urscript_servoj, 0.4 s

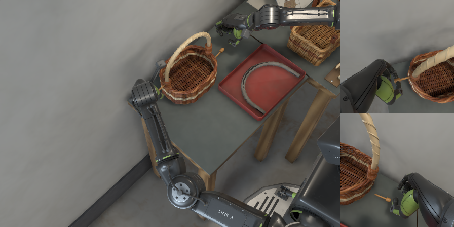R joints 112 66 -116 97 71 -42 54, 581 -348 827, 17 19 -97, 98 -15 14, 13, tips 18 27 107, 18 67 108, 6 43 74, -10 40 66, -21 39 60. L joints 83 8 -58 49 70 -76 42, 647 -9 854, -26 -43 -86, -96 9 25, 2, tips 19 -34 106, 19 -57 108, 6 -45 62, -10 -43 56, -22 -42 51. Torso joints 230. Camera 144 538 2088, 30 -36 -88, -82 -57 -5
servoj([1.9505, 1.1596, -2.0278, 1.6994, 1.2472, -0.7317, 0.9384]) # right
rq_move(220) # right
set_thumb([0.018, 0.027, 0.107]) # right
set_index([0.018, 0.067, 0.108]) # right
set_middle([0.006, 0.043, 0.074]) # right
set_ring([-0.010, 0.040, 0.066]) # right
set_little([-0.021, 0.039, 0.060]) # right
servoj([1.4534, 0.1382, -1.0160, 0.8605, 1.2258, -1.3241, 0.7360]) # left
rq_move(250) # left
set_thumb([0.019, -0.034, 0.106]) # left
set_index([0.019, -0.057, 0.108]) # left
set_middle([0.006, -0.045, 0.062]) # left
set_ring([-0.010, -0.043, 0.056]) # left
set_little([-0.022, -0.042, 0.051]) # left
set_torso([0.230])

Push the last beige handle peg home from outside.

servoj([1.8505, 1.0599, -2.0237, 1.5398, 1.4357, -0.7088, 0.7877]) # right
rq_move(221) # right
set_thumb([0.017, 0.026, 0.107]) # right
set_index([0.018, 0.067, 0.107]) # right
set_middle([0.007, 0.043, 0.074]) # right
servoj([1.4534, 0.1393, -1.0160, 0.8639, 1.2257, -1.3252, 0.7382]) # left
rq_move(255) # left
set_thumb([0.019, -0.039, 0.104]) # left
set_index([0.019, -0.052, 0.106]) # left
set_ring([-0.010, -0.042, 0.056]) # left
set_little([-0.021, -0.042, 0.051]) # left
